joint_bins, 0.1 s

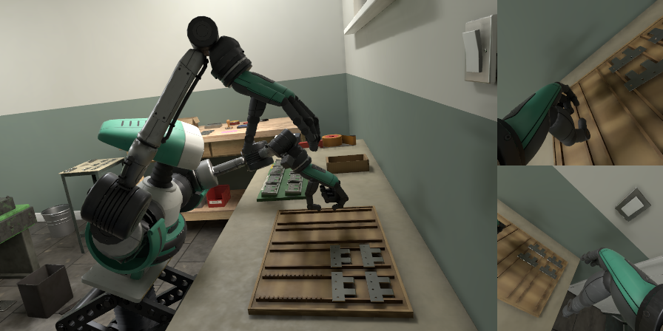R joints 162 49 -82 65 -90 108 -164, 553 -351 1174, -1 0 -100, 100 0 -1, 96, tips 15 -12 123, 21 106 124, 4 106 125, -13 107 122, -28 104 102. L joints 126 15 -78 84 66 -93 65, 629 -39 914, -1 0 -100, -100 2 1, 16, tips 17 -25 107, 17 -68 107, 6 -43 74, -10 -40 66, -21 -39 60. Torso joints 62. Base. Camera 622 -974 1304, -20 95 -25, 98 17 -13

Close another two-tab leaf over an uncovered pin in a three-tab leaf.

128 128 128 128 128 128 128 255 128 128 128 128 128 128 128 128 128 128 128 128 128 128 128 128 121 128 121 127 129 128 42 128 128 128 128 128 128 128 128 128 128 128 128 128 128 128 128 128 128 128
